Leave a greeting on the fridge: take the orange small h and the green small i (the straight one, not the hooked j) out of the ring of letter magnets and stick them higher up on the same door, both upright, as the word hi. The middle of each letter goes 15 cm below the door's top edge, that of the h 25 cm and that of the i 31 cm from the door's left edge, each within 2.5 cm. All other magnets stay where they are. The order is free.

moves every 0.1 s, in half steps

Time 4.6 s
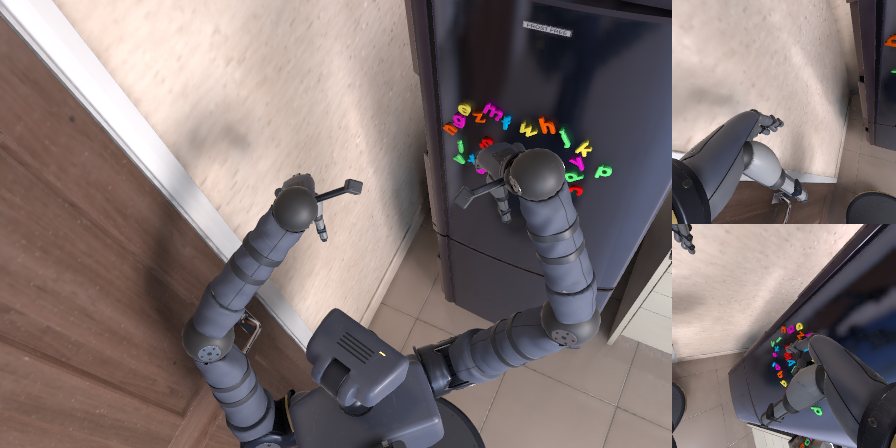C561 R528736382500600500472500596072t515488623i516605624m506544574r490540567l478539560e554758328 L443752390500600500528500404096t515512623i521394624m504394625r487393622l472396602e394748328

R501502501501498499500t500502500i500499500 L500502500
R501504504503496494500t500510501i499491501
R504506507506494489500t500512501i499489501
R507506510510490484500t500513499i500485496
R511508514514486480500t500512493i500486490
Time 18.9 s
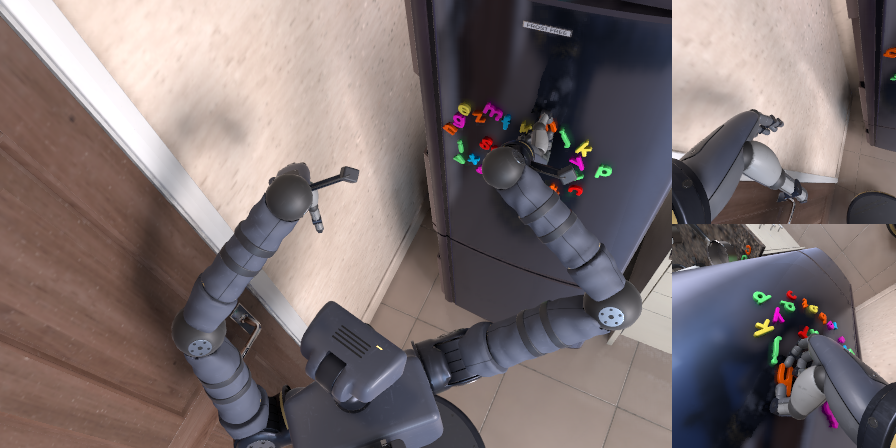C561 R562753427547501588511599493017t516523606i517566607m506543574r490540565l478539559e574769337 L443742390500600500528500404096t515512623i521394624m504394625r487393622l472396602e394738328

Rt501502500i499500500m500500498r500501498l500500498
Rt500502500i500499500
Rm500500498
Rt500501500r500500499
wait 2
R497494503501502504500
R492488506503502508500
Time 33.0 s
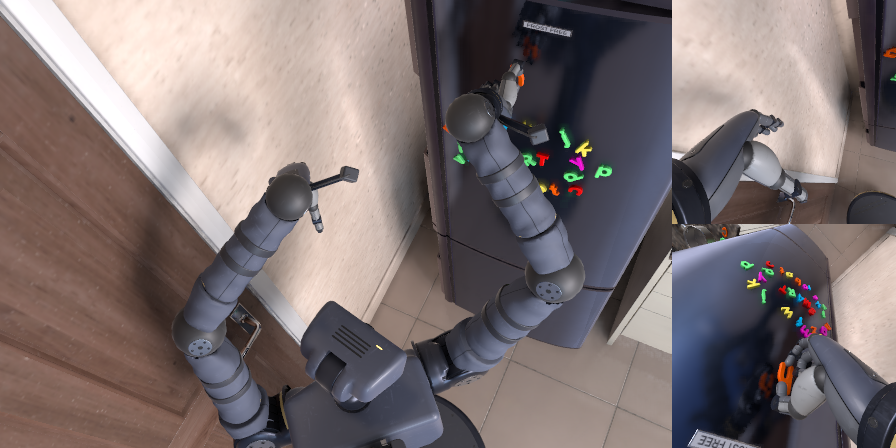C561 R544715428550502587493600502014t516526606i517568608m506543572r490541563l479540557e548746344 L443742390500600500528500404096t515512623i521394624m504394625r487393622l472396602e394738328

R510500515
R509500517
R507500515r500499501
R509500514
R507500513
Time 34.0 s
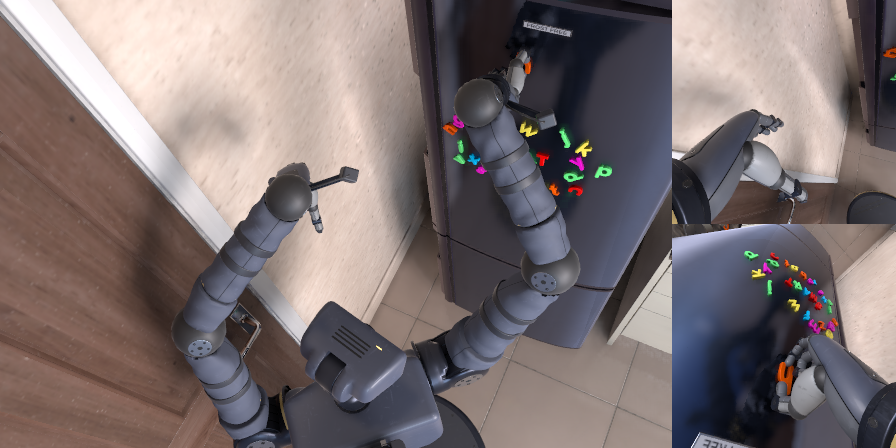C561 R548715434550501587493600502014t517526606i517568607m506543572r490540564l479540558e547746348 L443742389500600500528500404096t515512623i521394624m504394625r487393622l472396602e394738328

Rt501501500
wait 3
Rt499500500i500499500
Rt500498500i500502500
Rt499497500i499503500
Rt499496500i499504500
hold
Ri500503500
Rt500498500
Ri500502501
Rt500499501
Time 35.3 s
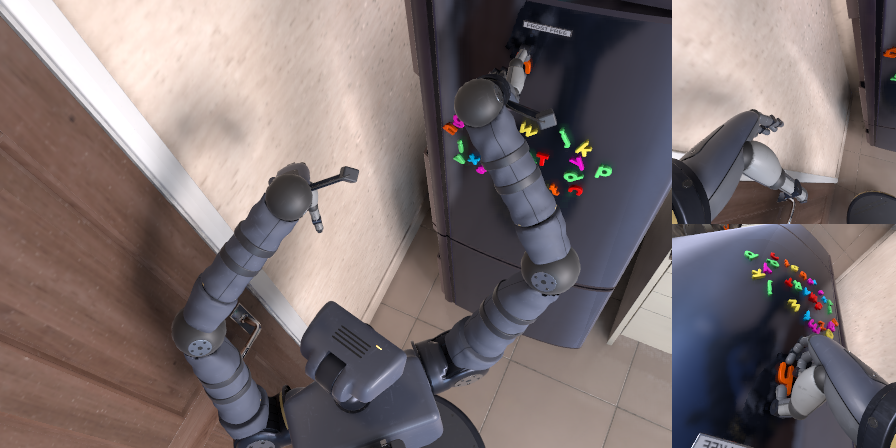C561 R548715434550501587493600502021t516521606i517572607m506543572r490540564l479540558e547746348 L443742389500600500528500404096t515512623i521394624m504394625r487393622l472396602e394738328

hold
Ri499501501
hold
R500500500
R497500494t501499500
R493502487
R488506480m500500501r500500501l500500501
R477518478503500503500
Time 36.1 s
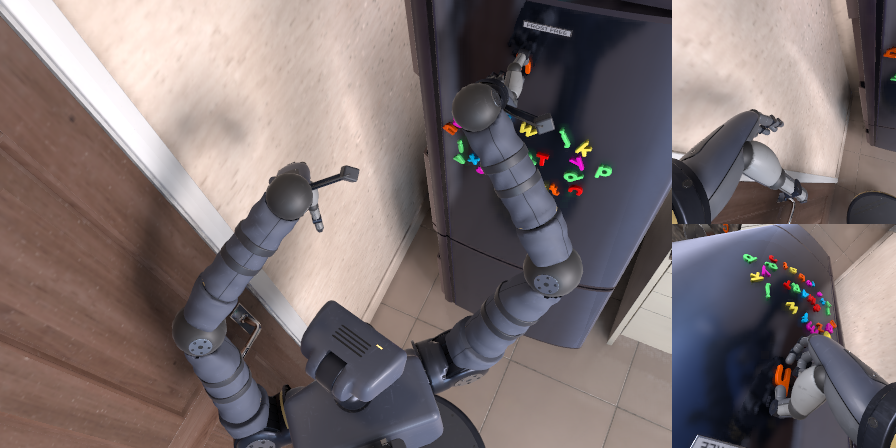C561 R547716432550502587493600502022t516521606i516573608m506543572r490540564l479540558e548746346 L443742390500600500528500404096t515512623i521394624m504394625r487393622l472396602e394738328

R464540479507500510500m500500502r500500501
R459560488510500518500t501505500i501495500r500500501l500499501
R459570499514500525500
R463572506519502529500i501495500
R466566509519502532500i500496500
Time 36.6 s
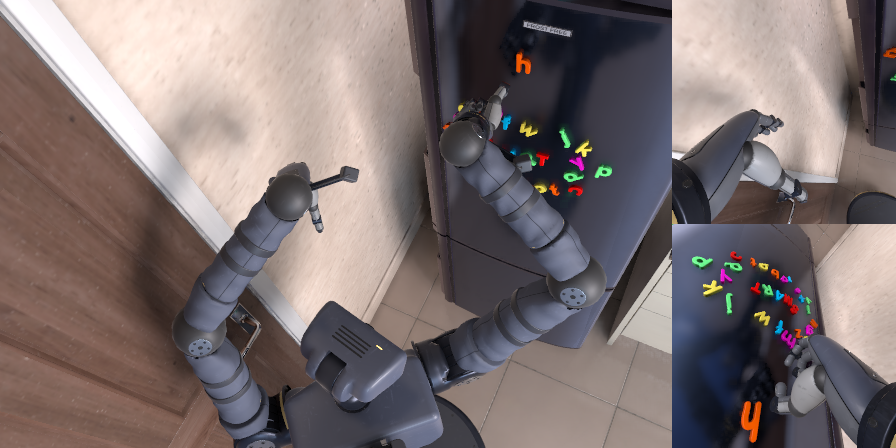C561 R537732429551500586476596514016t517525606i517568608m506543574r490540566l479539559e559753343 L443742390500600500528500404096t515512623i521394624m504394625r487393622l472396602e394738328

R469560509519500532500t500501500
R472556509517500531500t500502500
R475554509517500531500
R476554510519502532500t499499499i500498499m500500499
R478554512519502532500t500502500i500499500m500500501
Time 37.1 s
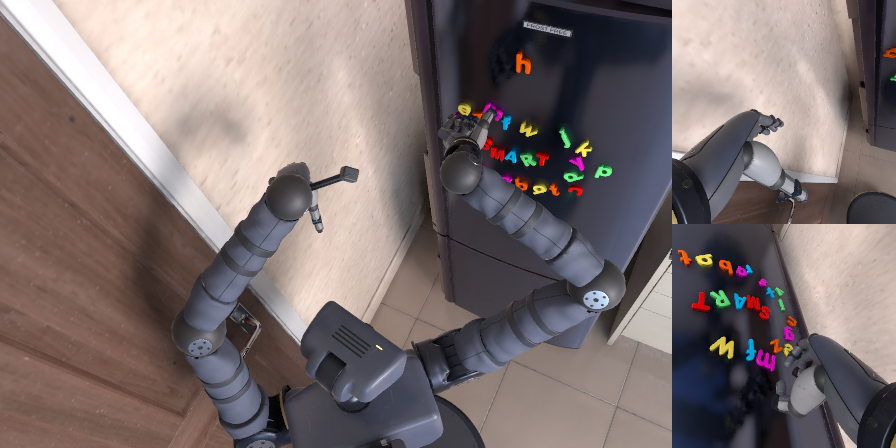C561 R529747432552500586449581531012t517527606i517566608m506543574r490540566l479539559e568763344 L443742390500600500528500404096t515512623i521394624m504394625r487393622l472396602e394738328

R478552512519500529500t500500499m500500499
R478550512519500529500t501500500i500499500r500500499l500501499
R478552512520502531500t500501500i500500499m500501500r500500501l500501500
R478554512519502532500m500500501
R478554512519500532500r500500501l500500501
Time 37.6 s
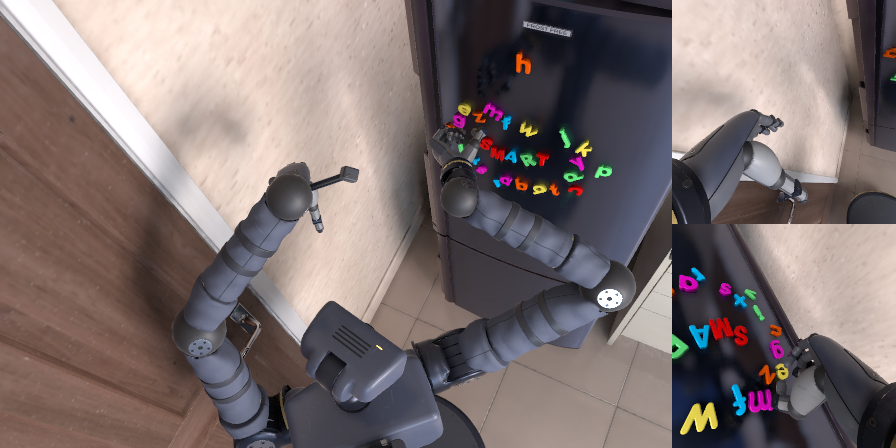C561 R523761435553500585430556544011t517528606i518565607m506544574r490540566l478540559e575774348 L443742390500600500528500404096t515512623i521394624m504394625r487393622l472396602e394738328

R479558513519500529500
R479562516519502529500
R478564517520502531500
R476570516519500529500e512552531
R478572514516500527500e510550530
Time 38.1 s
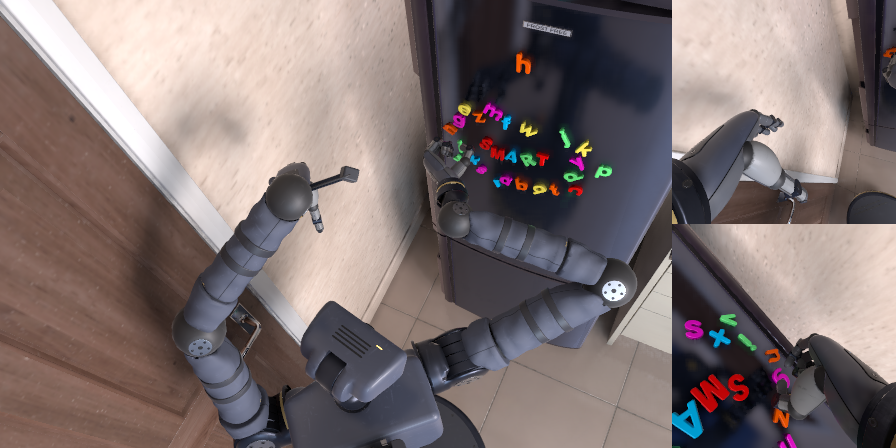C561 R517779439554500584419526552010t517529606i518565607m506543574r490540566l478539560e580787354 L443742390500600500528500404096t515512623i521394624m504394625r487393622l472396602e394738328

R482570513514500522500
R486562511510500515500
R490552507
R494538506
R497524503
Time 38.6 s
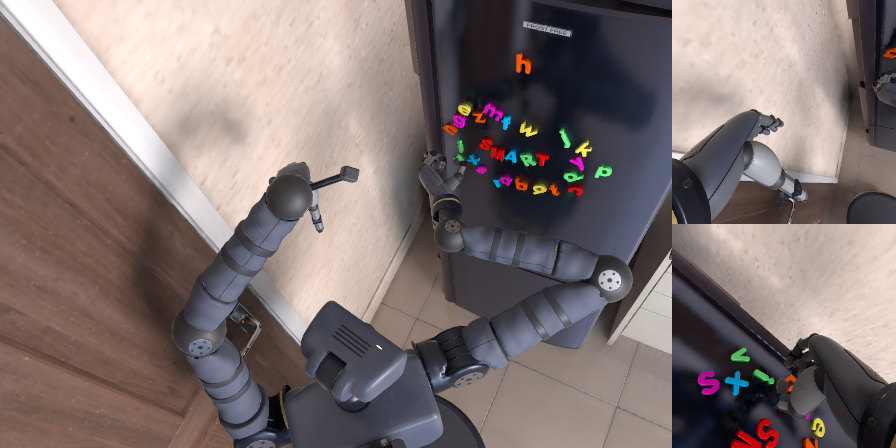C561 R514794442554500584417512554010t517529606i518565607m506543574r490540566l478539560e580794359 L443742390500600500528500404096t515512623i521394624m504394625r487393622l472396602e394738328

R499512501
R500504500
hold
hold
hold
R504498504
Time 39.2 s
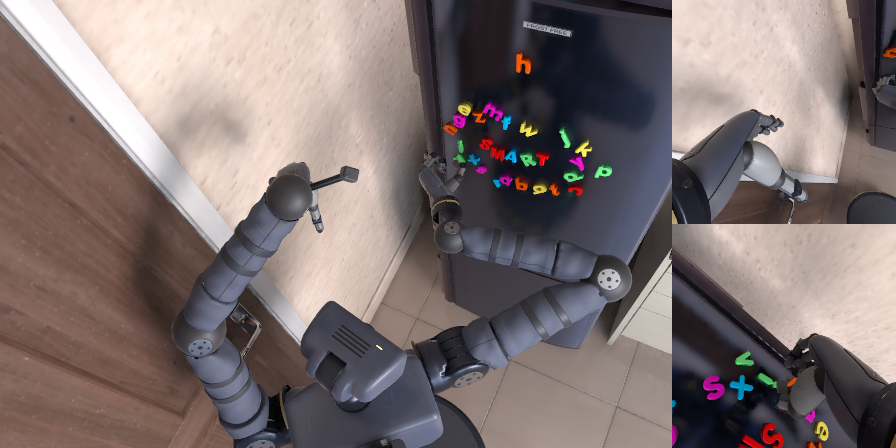C561 R513796442554500584416512554010t517529606i518565607m506543574r490540566l478539560e581794359 L443742390500600500528500404096t515512623i521394624m504394625r487393622l472396602e394738328

R509500511
R517500520501500501500
R523500525
R523500528501500501500
R517500525
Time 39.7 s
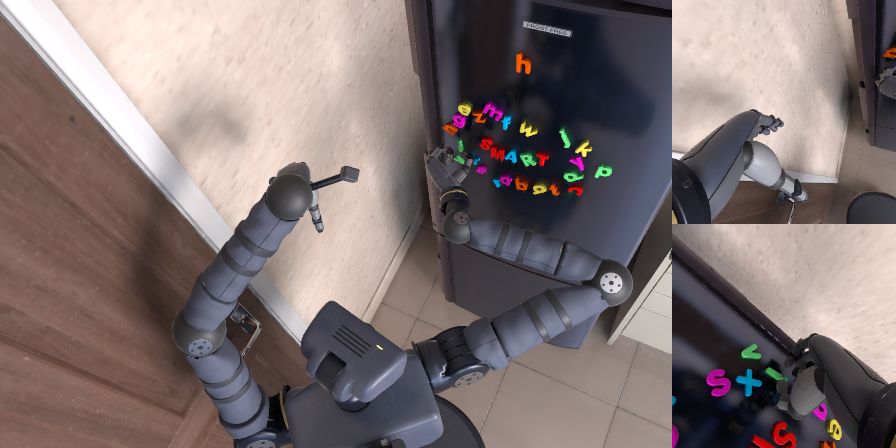C561 R519796448554500584416511554010t517529606i518565607m506543574r490540566l478539560e582799358 L444742390500600500528500404096t515512623i521394624m504394625r487393622l472396602e394738328

R513500518
R509500514
R504500510
R503500506
hold
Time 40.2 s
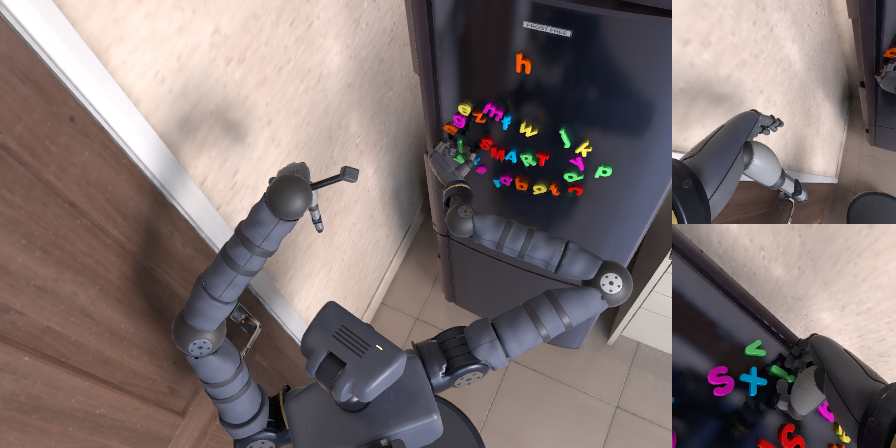C561 R520796451554500584416511554010t517529606i518565607m506543574r490540566l478539560e582801359 L443742390500600500528500404096t515512623i521394624m504394625r487393622l472396602e394738328

hold
R501500501i500500501
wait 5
R503500503
hold
hold
hold
R503502503
Rt500504500i500496500
Rt500505500i500495500
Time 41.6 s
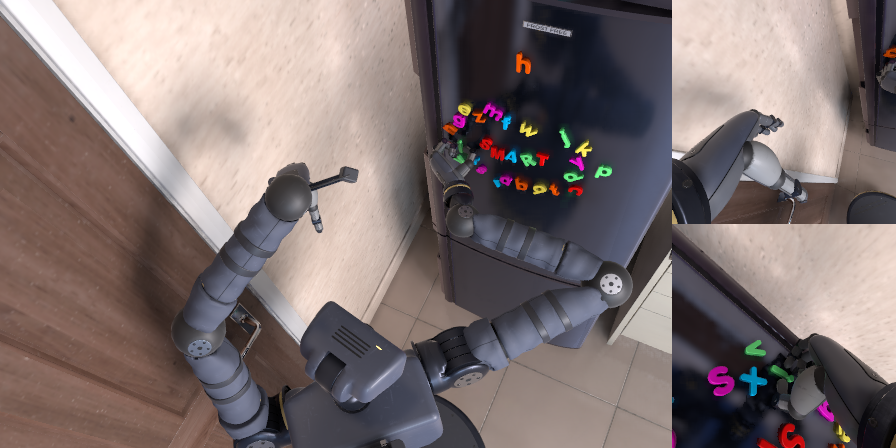C561 R520796451554500584416511554009t517529606i518565608m506543574r490540566l478539560e582801358 L443742389500600500528500404096t515512623i521394624m504394625r487393622l472396602e394738328

hold
Ri500496500
Ri500496501
Rt500501501i500496501
Rt500502500i500496500
R503502503t500503500i500495500
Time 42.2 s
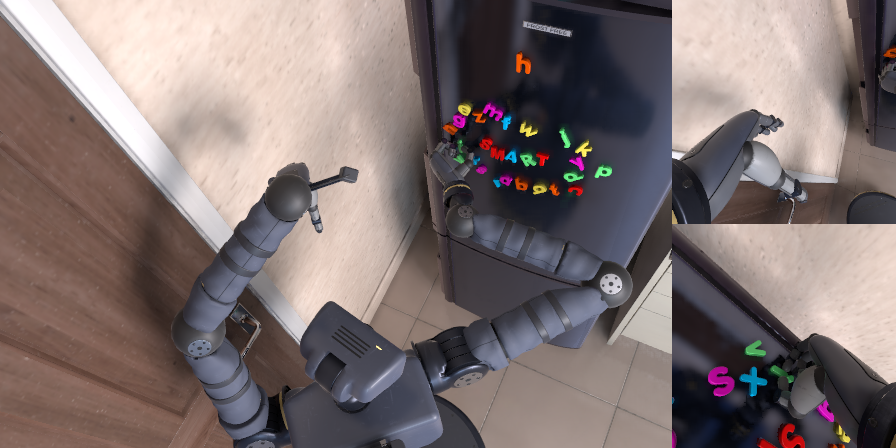C561 R520796451554500584416511554000t517535606i518557608m506543574r490540566l478539560e582801358 L443742389500600500528500404096t515512623i521394624m504394625r487393622l472396602e394738328

Rt500499500i500499500
Rt500500499i500499499m500500498r500501498l501500499
Rr500500497l501500498
Rt501502499i501498499m500500497
Ri500498500r500500498l500500498
hold
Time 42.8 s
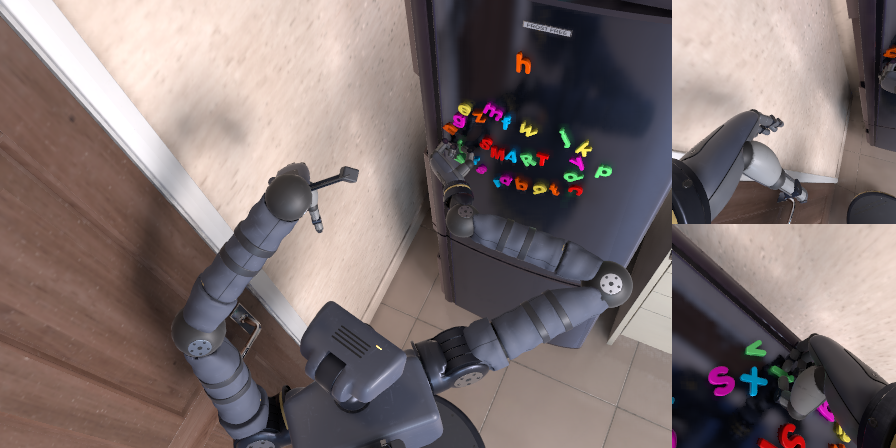C561 R520796451554500584416511554000t517535606i519556607m506543571r490540563l479539557e582801358 L443742389500600500528500404096t515512623i521394624m504394625r487393622l472396602e394738328

hold
R504500501t500504499i500497499m500500498r500501498l500500499
R506500500t501506498i501495498m500500497r500500497l500501498
R504500501m500500497
R501502504i501493497m500500497r500500497l501501498
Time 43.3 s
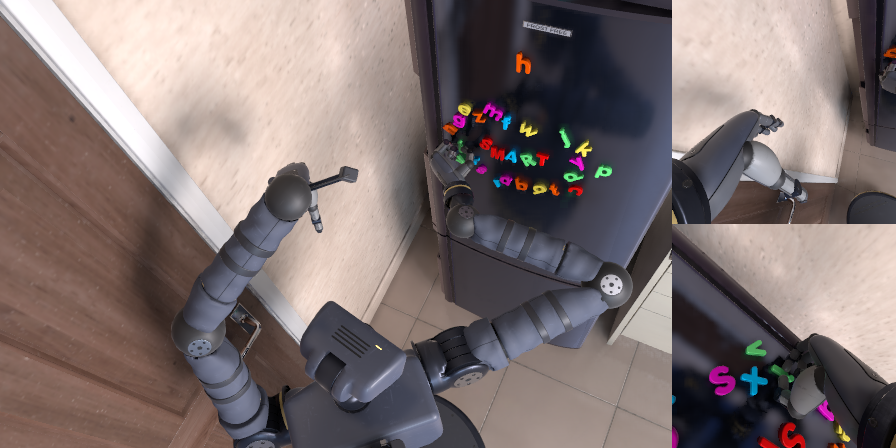C561 R520796451554500584416511554000t518536606i519557608m506543568r490540560l478540555e583802358 L443742390500600500528500404096t515512623i521394624m504394625r487393622l472396602e394738328

Rm500500497l501501498
Rm500500497r500501497l500501498
Rm500500497l500500498
Rm500501498l500500498
Rr499501498l500501498
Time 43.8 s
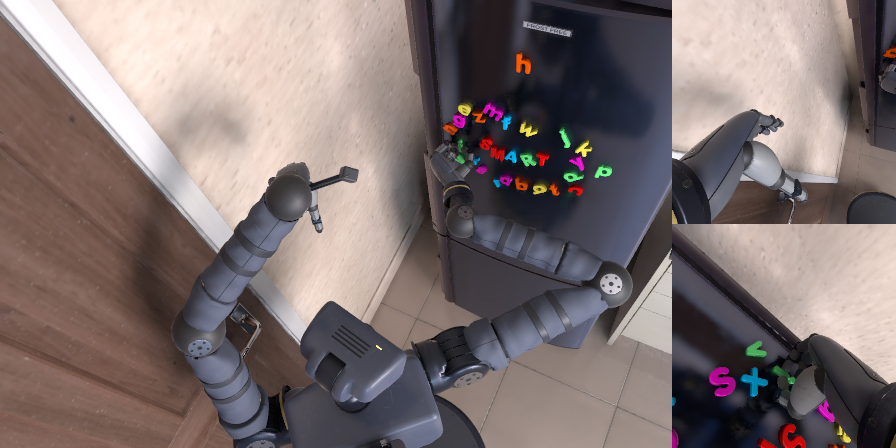C561 R520797451554500584416511554000t518535606i518557608m506544564r490541557l479541552e582801358 L443742390500600500528500404096t515512623i521394624m504394625r487393622l472396602e394738328

R507498501i501494497m500501499
R508498500m500501499
R506500503r500501499
R502500507
Rr500501500
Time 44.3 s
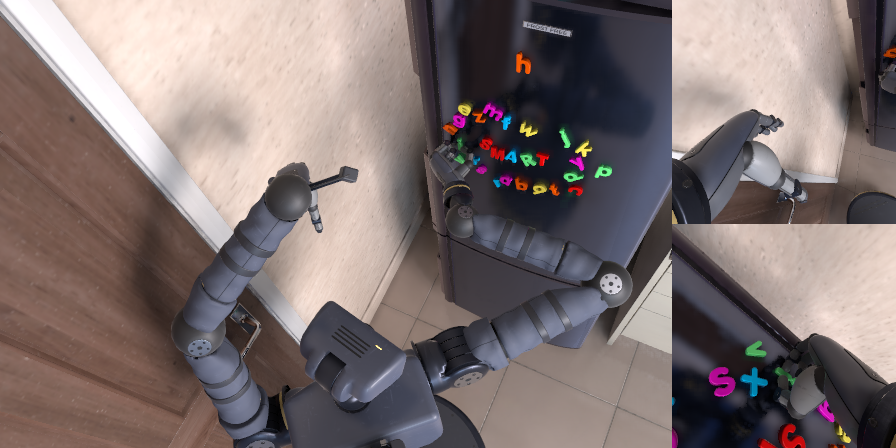C561 R520796451554500584416511554001t518535606i518557608m506545563r490543556l478542551e582801358 L443742389500600500528500404096t515512623i521394624m504394625r487393622l472396602e394738328

hold
hold
R504500504499496501500t500504498i501494497
R506500503499492501500t500503498i501495498
Rt500502499i501496499m500500502r500500501l501499501
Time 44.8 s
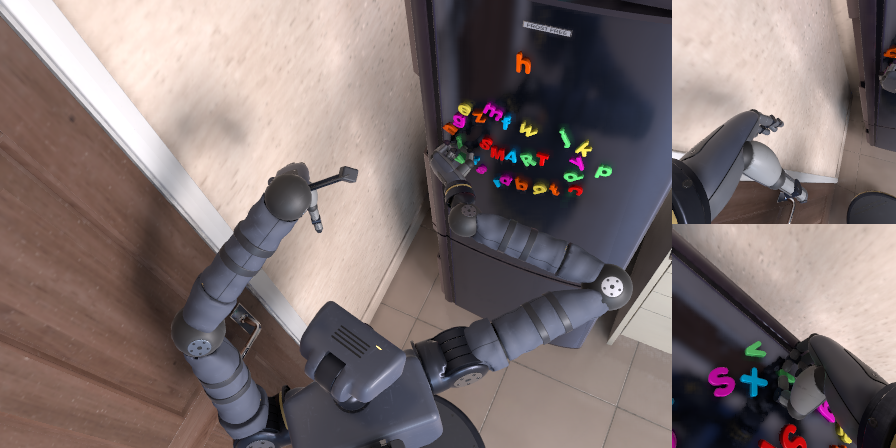C561 R520797451551501586414511551001t518535606i518557608m506545563r490543556l478542551e583804358 L443742390500600500528500404096t515512623i521394624m504394625r487393622l472396602e394738328

Ri501497499m500499503r500499502l501499502
Rt500501500i500497499m500499504r500499503l501499503
Ri500498499m500499504r500499503l500499503
Rt500501500m500500503r500499503l500499503
Rm500500503r500499503
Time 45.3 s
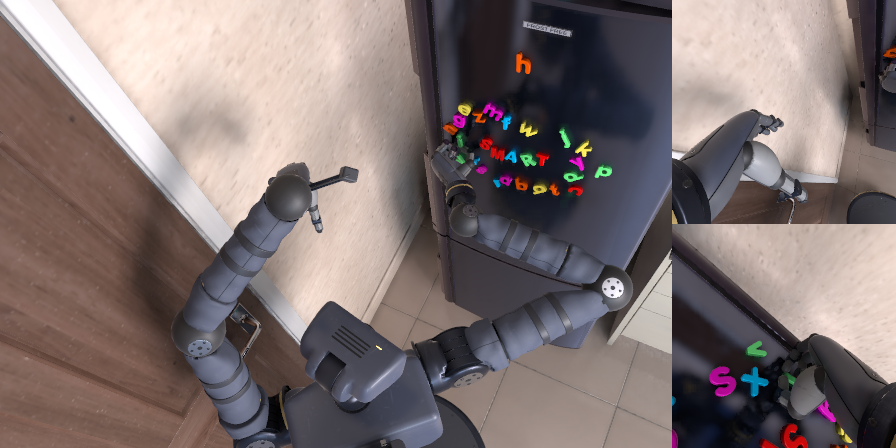C561 R520797451551501586414511551000t518535606i519556608m506544568r490541560l478540555e583805358 L443742389500600500528500404096t515512623i521394624m504394625r487393622l472396602e394738328

Ri500499500m500500503r500499503l501499502
R503502503m500500503l501499502
R503506503r500500502
R503508503
R503508503
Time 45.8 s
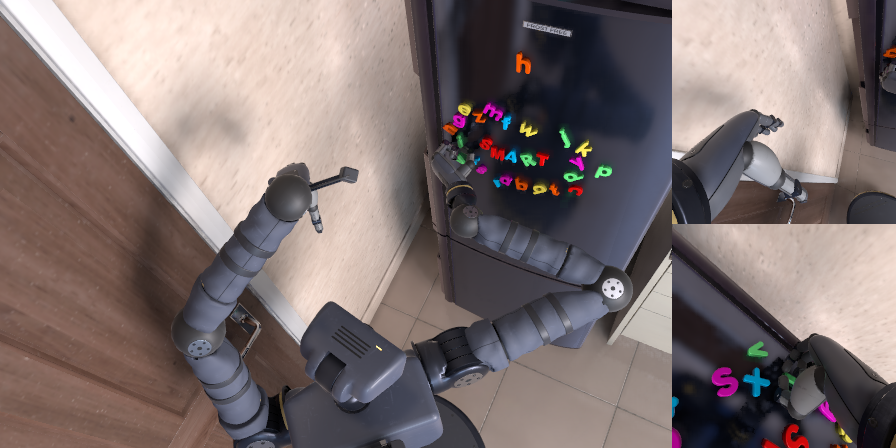C561 R520797451551501586414511551000t517535606i519556608m506544571r490541563l479539557e583806358 L443742389500600500528500404096t515512623i521394624m504394625r487393622l472396602e394738328

R503506503
hold
hold
hold
R503500503503498506500
R503496503507498510500
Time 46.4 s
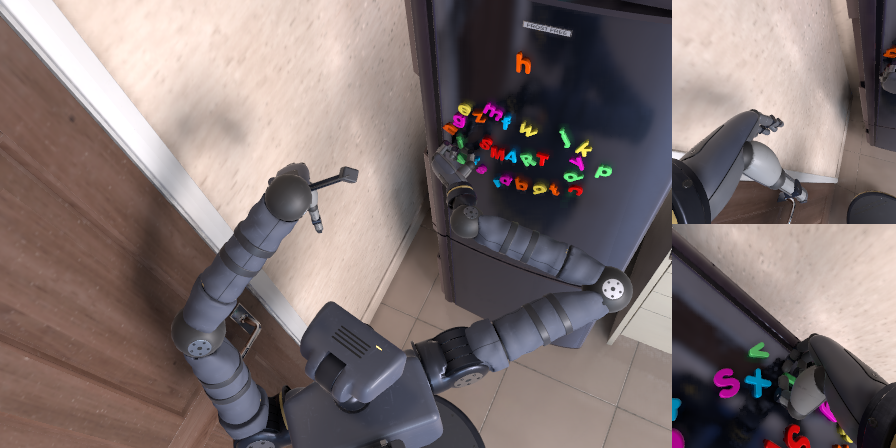C561 R521798451551501586414509550000t517535606i519556608m506544571r490541563l479539557e584807358 L443742389500600500528500404096t515512623i521394624m504394625r487393622l472396602e394738328

R503494503509500511500
R503492503509500511500
R503492503507500510500
R503494503506500508500
hold
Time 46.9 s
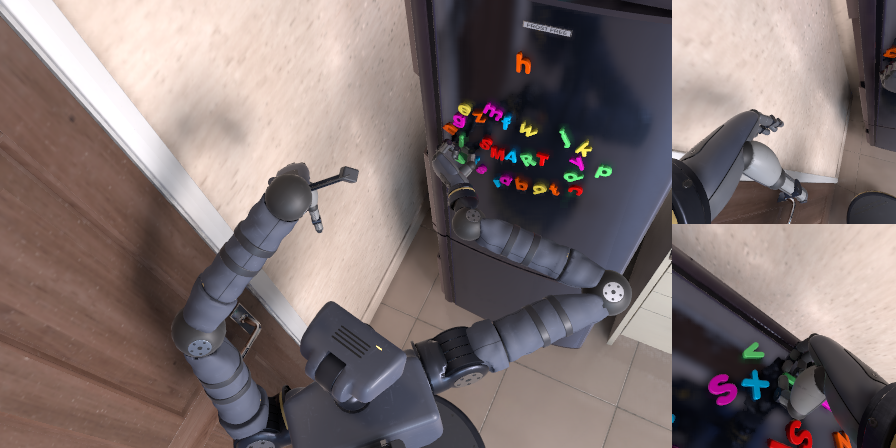C561 R521796451550500586414497550000t518535606i519556608m506544571r490541564l479539557e584811357 L443742389500600500528500404096t515512623i521394624m504394625r487393622l472396602e394738328

R503498503
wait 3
Ri500499500
Rt500498500i500502500
Rt500496501i500503500
Rt500495501i499505500
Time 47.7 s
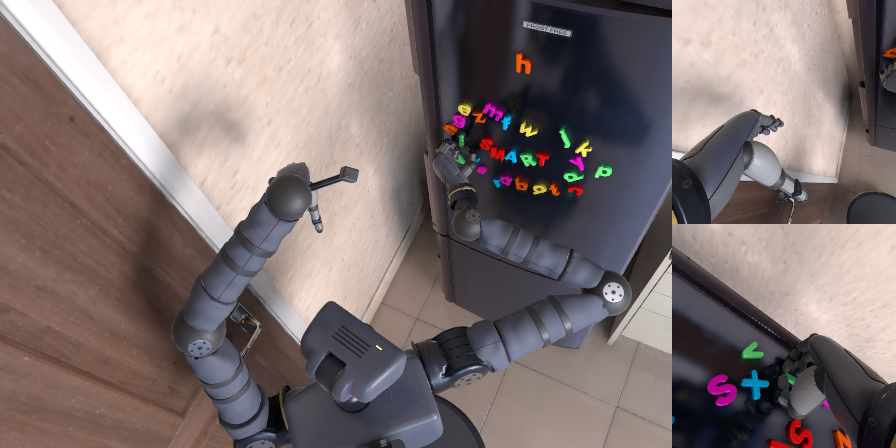C561 R521796451550500586414497550001t518535605i519557607m506544571r490541564l479539557e584811357 L443742389500600500528500404096t515512623i521394624m504394625r487393622l472396602e394738328

Rt500494501i499507500m500500501r500500501l500500501
Rt500493501i499507500m500500502
Ri500504500r500500502l500500502
Rt500495502i500501500m500500502
Rt500496502
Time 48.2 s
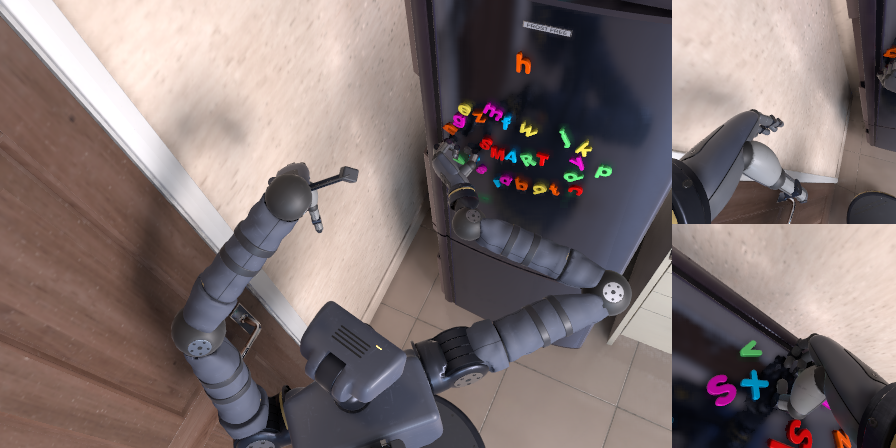C561 R521796451550500586414497550011t518529605i518565607m506544573r490541565l479539559e584811357 L443742389500600500528500404096t515512623i521394624m504394625r487393622l472396602e394738328

hold
hold
hold
hold
hold
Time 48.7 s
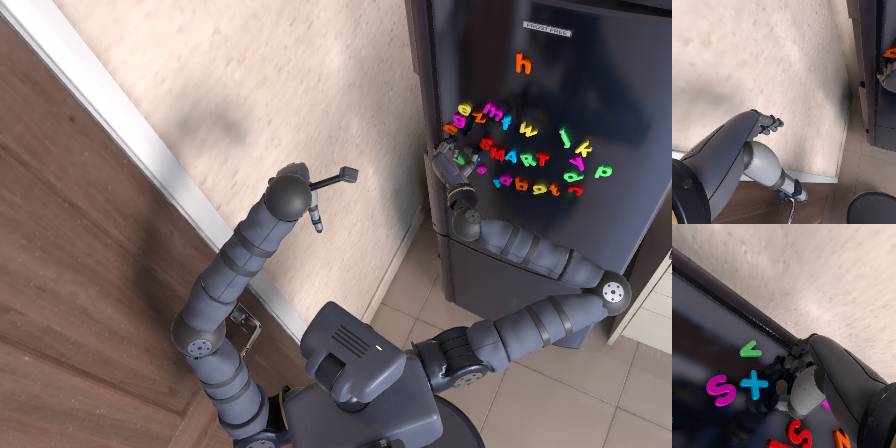C561 R521796451550500586414497550012t518528606i518565607m506544574r490541566l479539559e584811357 L443742389500600500528500404096t515512623i521394624m504394625r487393622l472396602e394738328

hold
Rt500499502
hold
Rt499499502
Rt499498502
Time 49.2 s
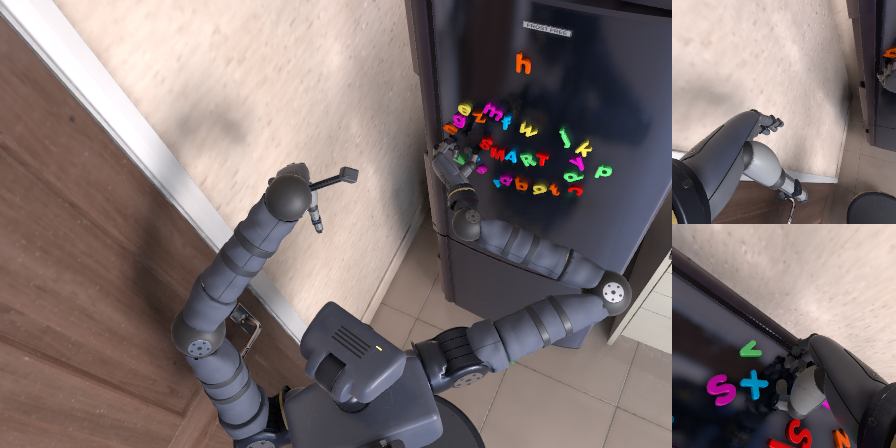C561 R521796451551500586414497550011t518528606i518565607m506544574r490541566l479539559e584811357 L443742389500600500528500404096t515512623i521394624m504394625r487393622l472396602e394738328

hold
hold
R499500496t499495502i499502500
R497500486
R507500470t500497500
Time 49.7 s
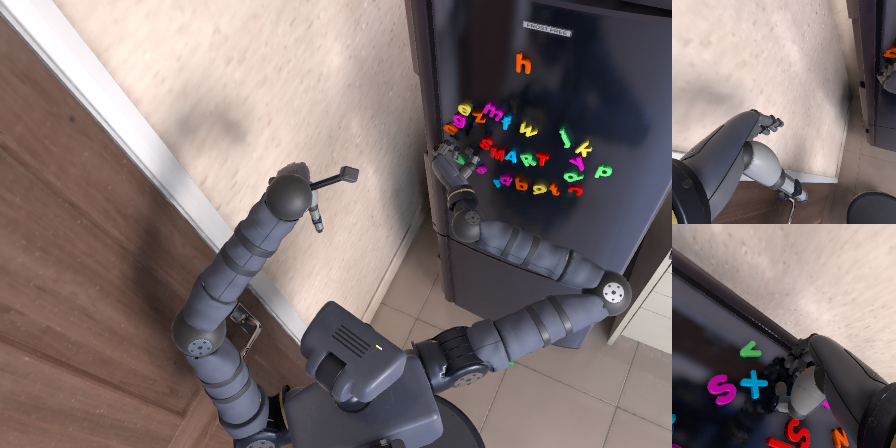C561 R520796450551500586414497551015t517525608i517566607m506544574r490541566l479539559e584812357 L443742390500600500528500404096t515512623i521394624m504394625r487393622l472396602e394738328

R522498454t501502499
R549496447t501503498e490644479
R576496445e476648465
R590498445500502500500
R591496444t500501500
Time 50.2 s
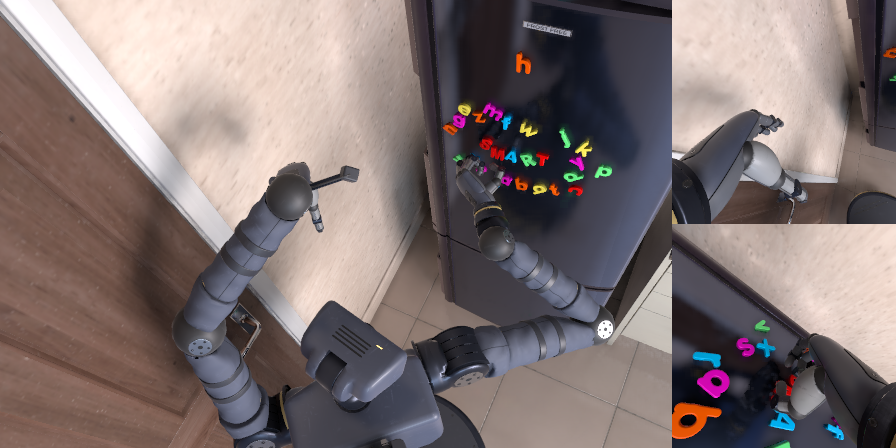C561 R535795436550500587414496550013t517527606i517567607m506544574r490541566l479539559e580847350 L444742390500600500528500404096t515512623i521394624m504394625r487393622l472396602e394738328

R591500441
R587504440
R586516441499504504500
R583532444496506507500
R577544447494510511500
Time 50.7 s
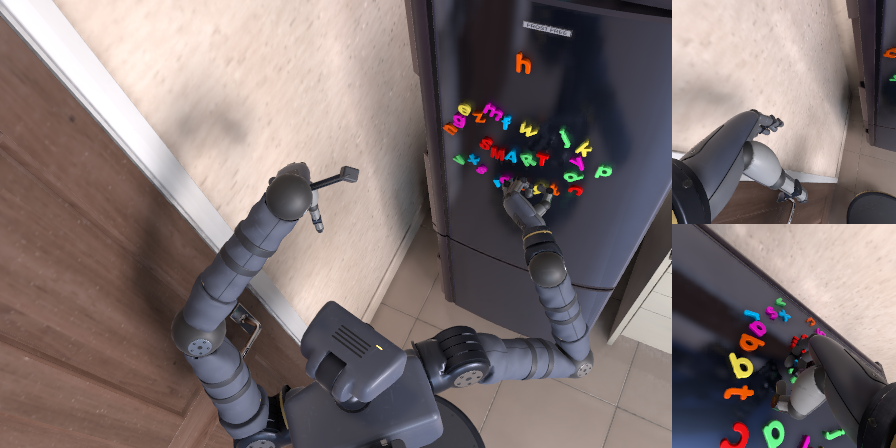C561 R559799420552502586415495552013t517527606i517567607m506544574r490541566l479539559e570867338 L443742390500600500528500404096t515512623i521394624m504394625r487393622l472396602e394738328

R573550448493512516500
R570558451493512518500
R564564454492514520500
R560572458490516521500
R555576461490516524500
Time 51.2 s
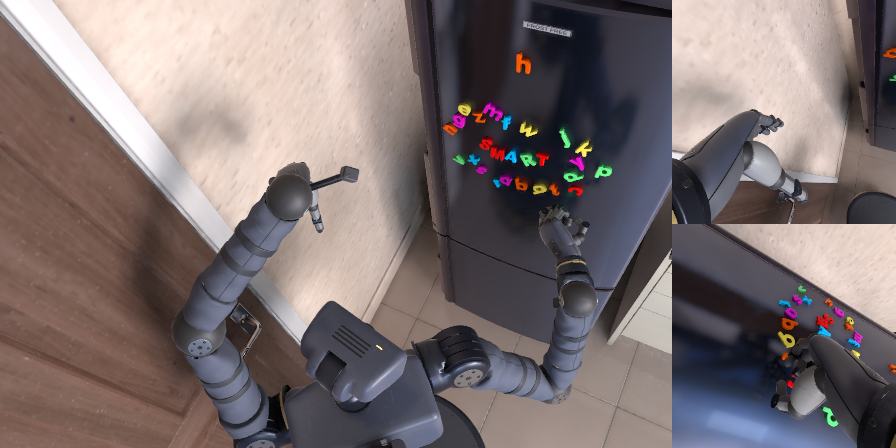C561 R578816407560517578423484562013t517527606i517567607m506544574r490541566l479539559e557880326 L443742390500600500528500404096t515512623i521394624m504394625r487393622l472396602e394738328

R543582464489516526500
R536588468489518528500
R529594473489520528500e437534475
R524594473488518527500e435532478
R519596474489518526500e436526477
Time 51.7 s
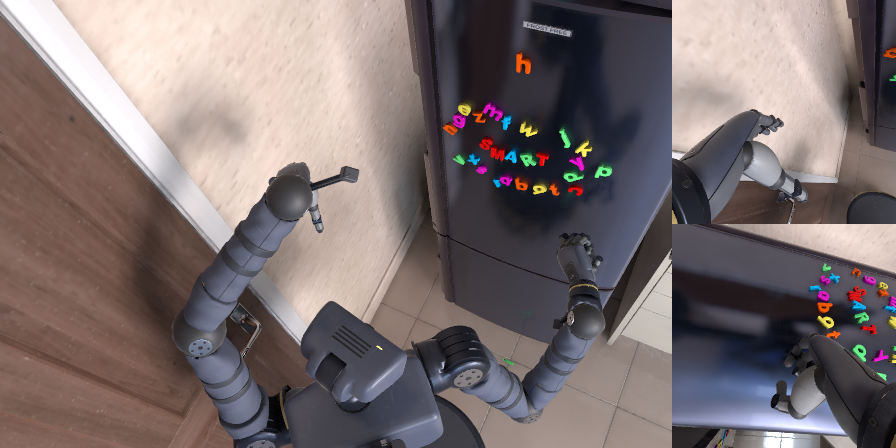C561 R588842398564541565440474575013t517527606i517567607m506544574r490541566l479539559e541889318 L443742390500600500528500404096t515512623i521394624m504394625r487393622l472396602e394738328

R517596474489518526500e436522477
R514598474490518527500e438518481
R511598474490516527500e439516485
R510598476489516526500e443512489
R507598479488518527500e446510492
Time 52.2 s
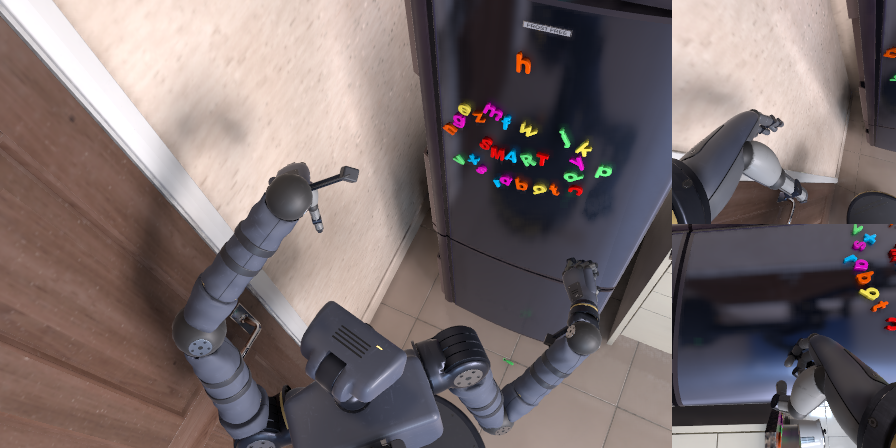C561 R591869390561562550460469586013t517527606i517567607m506544574r490541566l479539559e524894313 L443742390500600500528500404096t515512623i521394624m504394625r487393622l472396602e394738328

R504600479489518528500e449508495
R500600480489518528500e453506494
R491600483488520530500e466498472
R483598489488520530500e478488448
R476598493489518528500e488484441
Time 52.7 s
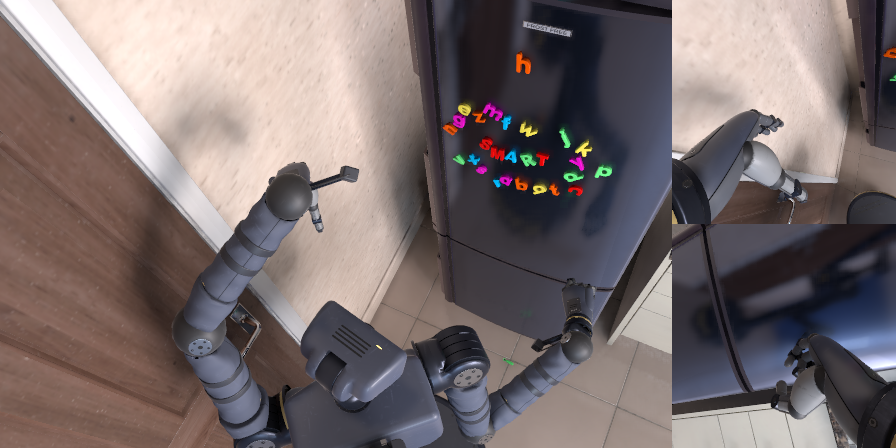C561 R590898385548582532485471595013t517527606i517567607m506544574r490541566l479539559e513894307 L443742390500600500528500404096t515512623i521394624m504394625r487393622l472396602e394738328

R470596499489518528500e492484448
R463596503489518528500e495486459
R456594508490518527500e498486467
R453592510490518527500e501490476
R452588512490518527500e507492484
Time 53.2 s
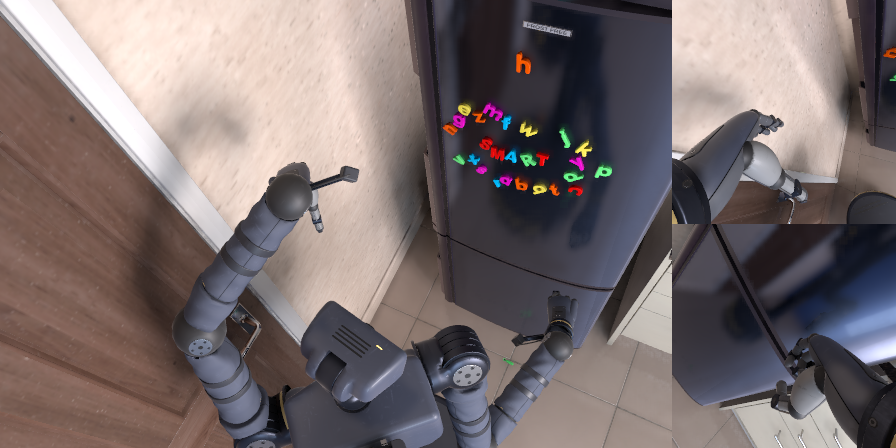C561 R579924386529594517508480598013t517527606i517567607m506544574r490541566l479539559e512891296 L443742390500600500528500404096t515512623i521394624m504394625r487393622l472396602e394738328

R449588515489516526500e511494491
R449588518489516526500e517498500
R451584525490516524500e520502508
R449578532492514523500e523506517
R454570536495512520500e522506524
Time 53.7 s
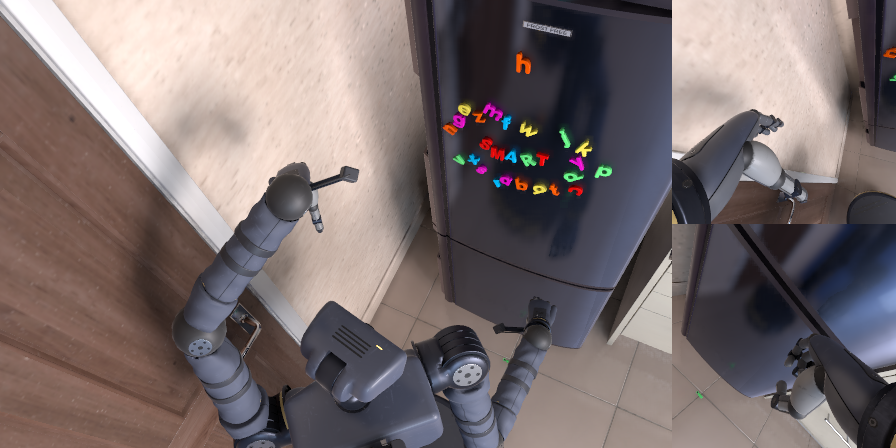C561 R564948391508600505526494596013t517527606i517567607m506544574r490541566l479539559e516891297 L443742390500600500528500404096t515512623i521394624m504394625r487393622l472396602e394738328

R461558534496510516500e522506527
R469544534497506509500e522506524
R479532530e520506520
R488520521e517502514
R493512513e511500508
